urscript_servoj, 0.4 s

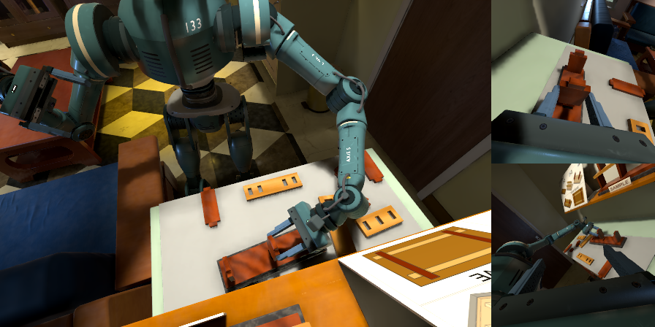R joints 10 37 35 137 -62 88 5, 303 -209 406, 30 93 -22, 84 -36 -41, 110. L joints 51 48 -60 70 -57 57 -79, 563 208 118, 23 -81 -54, -96 -28 1, 49. Torso joints 442. Base. Camera 710 155 705, -57 -1 -82, 8 99 -7
servoj([0.1782, 0.6413, 0.6195, 2.3947, -1.0863, 1.5346, 0.0858]) # right
rq_move(0) # right
servoj([0.8891, 0.8357, -1.0451, 1.2267, -0.9871, 0.9996, -1.3730]) # left
rq_move(142) # left
set_torso([0.442])
set_base([0.000, 0.000, 0.0000])

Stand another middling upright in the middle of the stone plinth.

servoj([0.8666, 0.8113, -1.0443, 1.1841, -0.9881, 1.0010, -1.4234]) # left
rq_move(165) # left
